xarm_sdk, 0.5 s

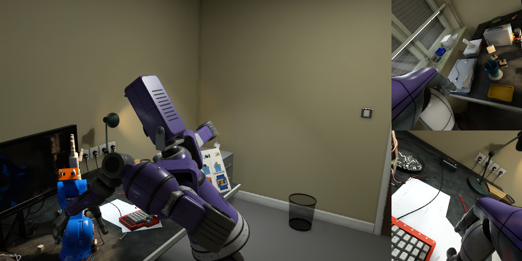R 256 -484 159, 0 0 -100, 66 -75 0, 25, tips 18 28 117, 17 81 129, 4 55 108, -11 42 95. L 287 399 421, 0 0 -100, -97 -26 0, 96, tips 15 12 123, 21 -106 124, 4 -106 125, -13 -107 122. Base. Camera -35 1190 908, 2 -97 -23, -100 -2 1
right.set_servo_cartesian([255.5, -484.5, 158.7, 179.8, 0.1, 41.7])
right.set_gripper_position(223)
right.move_thumb(17.8, 27.8, 117.1)
right.move_index(16.8, 81.1, 129.0)
right.move_middle(4.2, 54.9, 108.4)
right.move_ring(-10.6, 41.8, 94.6)
left.set_servo_cartesian([286.8, 398.8, 421.2, -179.8, -0.1, -75.2])
left.set_gripper_position(850)
left.move_thumb(15.1, 12.0, 123.1)
left.move_index(21.1, -105.7, 124.2)
left.move_middle(4.0, -106.2, 125.3)
left.move_ring(-12.5, -106.9, 121.5)
base.move(0.0, 0.0, 0.0)

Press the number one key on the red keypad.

right.set_servo_cartesian([255.6, -484.4, 158.7, 179.8, 0.1, 41.7])
right.set_gripper_position(848)
right.move_thumb(14.7, -11.7, 123.3)
right.move_index(20.8, 106.0, 124.4)
right.move_middle(3.8, 106.8, 125.4)
right.move_ring(-12.0, 107.3, 121.1)
base.move(-0.2, -0.1, 0.0)
